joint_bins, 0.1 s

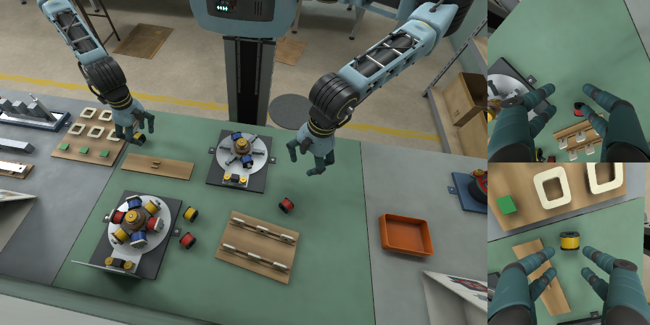R joints 99 60 -117 111 87 -70 -114, 434 -258 56, -1 0 -100, -96 27 1, 38, tips 18 -27 131, 19 27 131, -19 27 131, -19 -27 131. L joints 104 54 -114 102 96 -77 -82, 478 248 116, 0 0 -100, 62 78 0, 38, tips 19 27 131, 19 -27 131, -19 -27 131, -19 27 131. Torso joints 685. Base. Camera 839 146 647, -52 -9 -85, -19 98 0

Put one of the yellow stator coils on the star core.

125 127 127 127 125 131 127 88 128 128 128 128 128 128 128 128 128 128 128 128 128 128 128 128 128 128 128 88 128 128 128 128 128 128 128 128 128 128 128 128 128 128 128 128
